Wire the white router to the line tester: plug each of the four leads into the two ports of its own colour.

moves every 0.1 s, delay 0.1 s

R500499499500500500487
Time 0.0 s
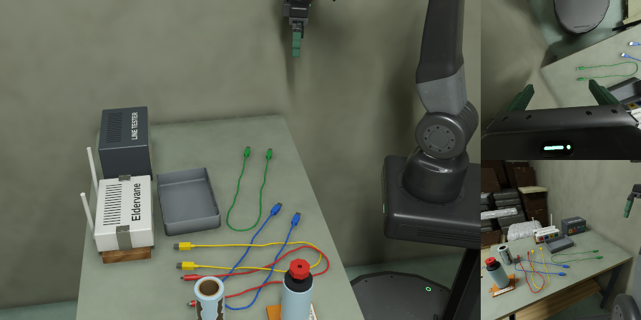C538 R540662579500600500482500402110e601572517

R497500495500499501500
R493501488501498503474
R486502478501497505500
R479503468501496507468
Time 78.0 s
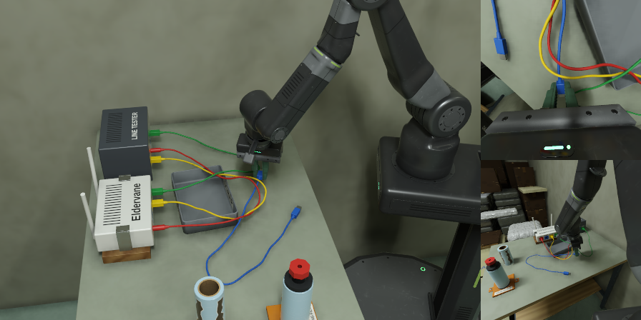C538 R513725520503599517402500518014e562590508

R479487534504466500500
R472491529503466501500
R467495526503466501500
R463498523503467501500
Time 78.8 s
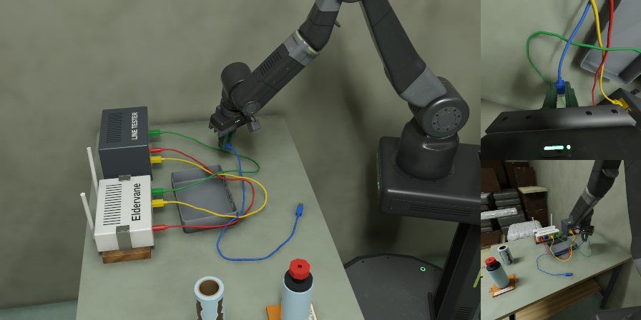C538 R487720544482597517432500427014e556593522

R462500519501468503500
R462500519501468503500
R461500519501468503500
R459503517500470502500
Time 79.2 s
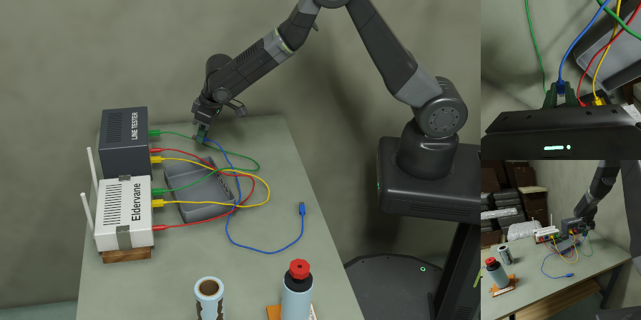C538 R470720553472596507474500403014e549599529

R458506513500473502500
R460510507500481502500
R466512502500490501500
R477510498500496501500
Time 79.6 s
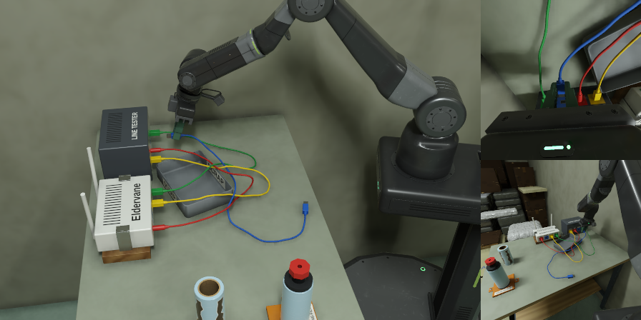C538 R449724559469595495514499401014e537614537

R487506498
R495501499
hold
hold
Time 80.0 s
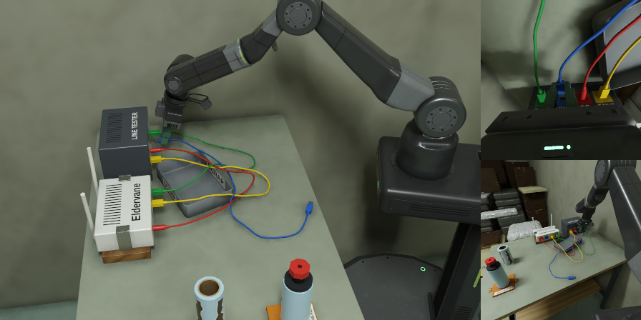C538 R444726558469595495515499401014e535617536

hold
R500499500
R498499499
R496499498
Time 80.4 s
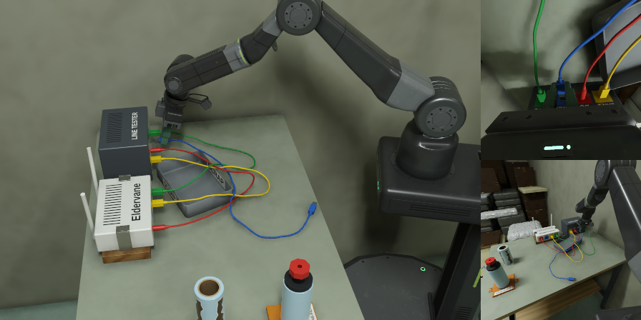C538 R444726558468595495515499401014e535617536

R495499499
R496499499
R496500499
R496499499
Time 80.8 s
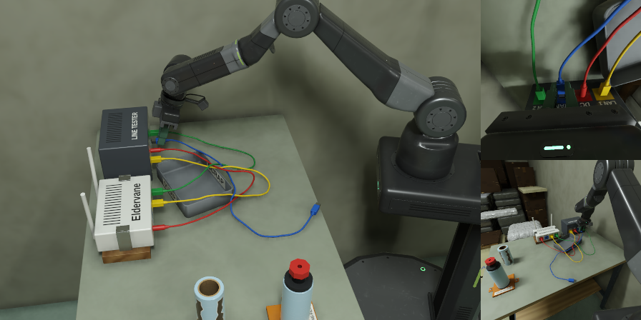C538 R442726557469595495515499401014e534619536

R496499500
R495499499
R493499499
R492499499
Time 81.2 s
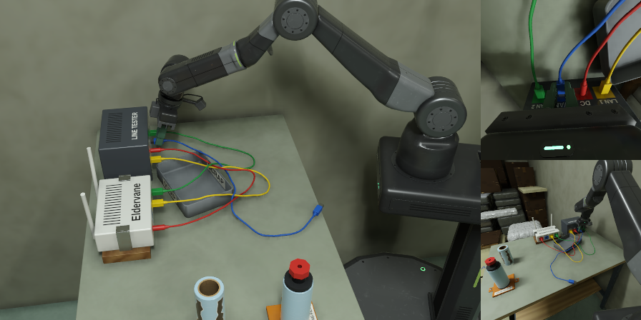C538 R440726557469595495515499401014e533620536

R493499499
R491499499
R489499498
R488500498
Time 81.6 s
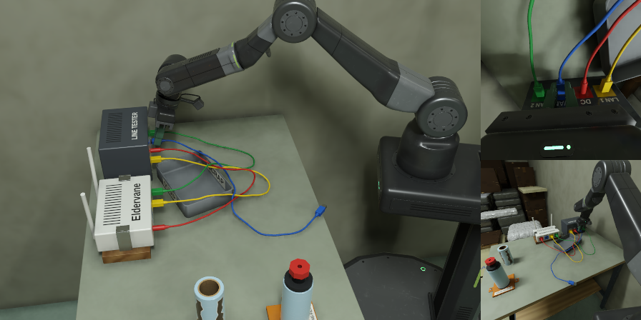C538 R439726557470595494516499401014e532622536

hold
R493500499
R495500499
R498500500
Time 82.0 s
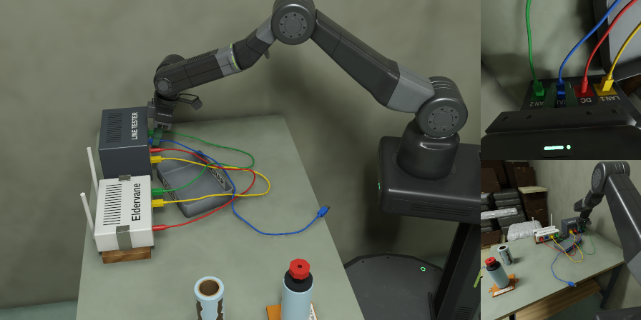C538 R438726557471595495515499401014e531623536

R500500500
R502499500500499502500
R503499500
hold
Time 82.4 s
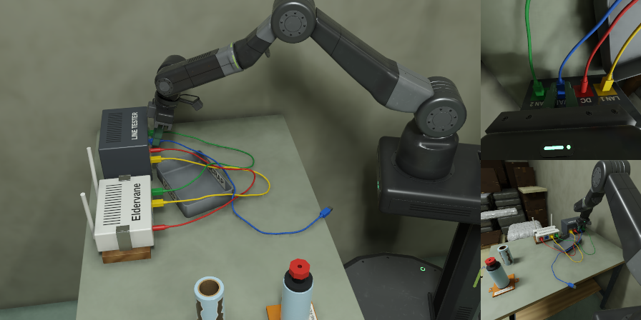C538 R438726557469595495515500401014e532621536

hold
hold
hold
hold
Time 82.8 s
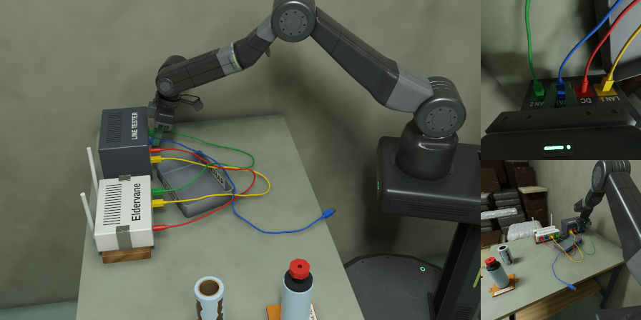C538 R438726557468595495515500401014e532621536

hold
hold
hold
hold
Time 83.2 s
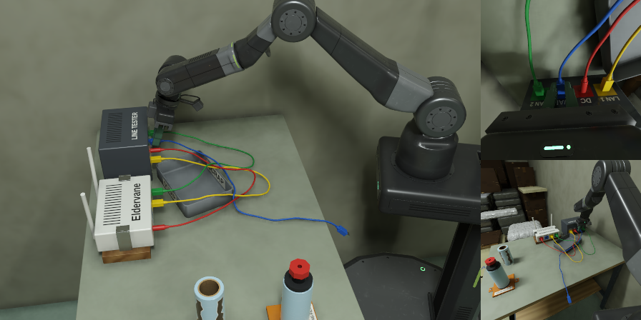C538 R438726557468595495515500401014e532621536

hold
hold
hold
hold
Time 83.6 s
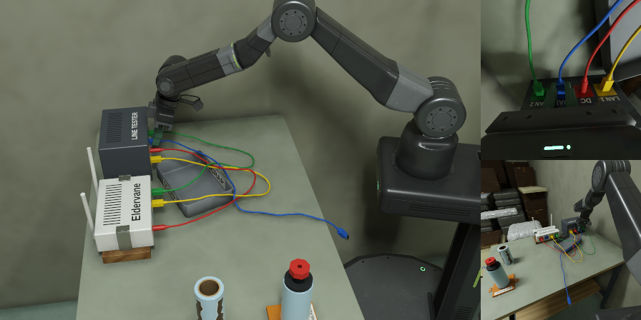C538 R438726557468595495515500401014e532621536

hold
hold
hold
hold
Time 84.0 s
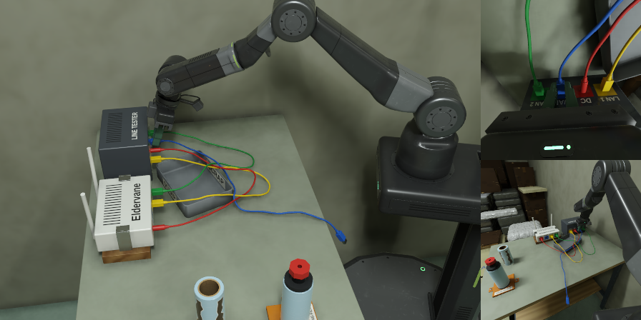C538 R438726557468595495516500401014e532621536

hold
hold
hold
hold
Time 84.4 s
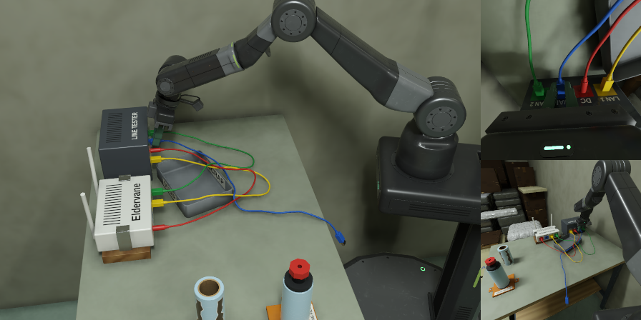C538 R438726557468595495516500401014e532621536

hold
hold
hold
hold
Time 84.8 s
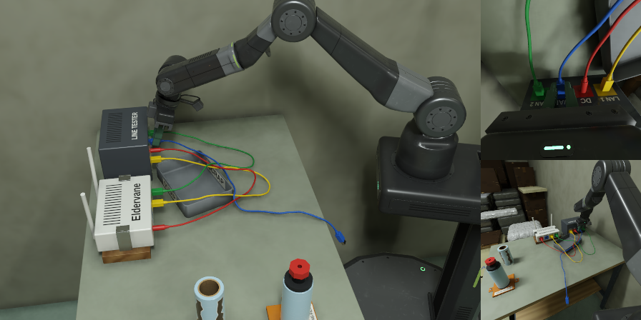C538 R438726557468595495516500401014e532621536

hold
hold
hold
hold
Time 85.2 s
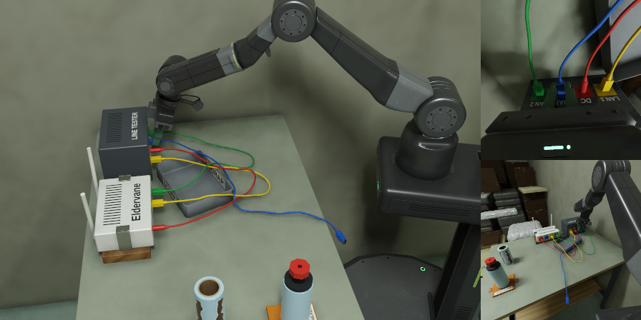C538 R438726557468595495516500401014e532621536

hold
hold
hold
R501499500500500500500
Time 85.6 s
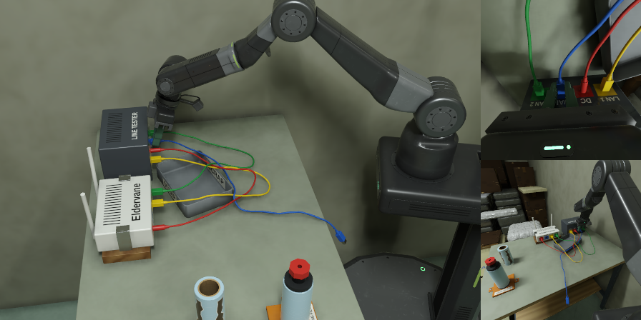C538 R438726557468595495516500401014e532621536

hold
hold
hold
R501499500500500500518
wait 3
